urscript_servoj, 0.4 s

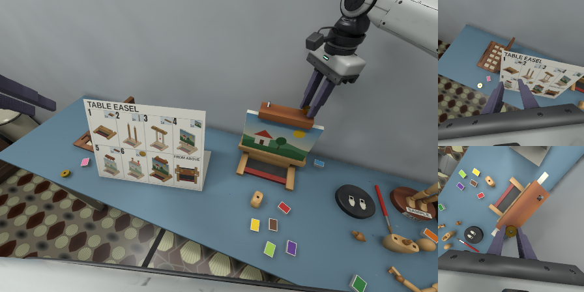R joints 95 30 -86 65 91 -98 -73, 581 -224 280, 0 0 -100, 95 31 0, 30. L joints 23 65 21 119 73 -114 36, 421 451 361, 48 0 -88, 26 -96 14, 40. Torso joints 384. Base. Camera 146 7 608, 63 6 -78, 9 -100 0
servoj([1.6652, 0.5251, -1.5001, 1.1353, 1.5957, -1.7122, -1.2683]) # right
rq_move(195) # right
servoj([0.3989, 1.1277, 0.3598, 2.0703, 1.2743, -1.9819, 0.6334]) # left
rq_move(175) # left
set_torso([0.384])
set_base([0.000, 0.000, 0.0000])

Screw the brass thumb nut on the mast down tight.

servoj([1.6742, 0.5253, -1.5141, 1.1343, 1.6071, -1.7067, -0.5441]) # right
rq_move(253) # right
servoj([0.4037, 1.1306, 0.3564, 2.0691, 1.2770, -1.9823, 0.6351]) # left
set_torso([0.383])
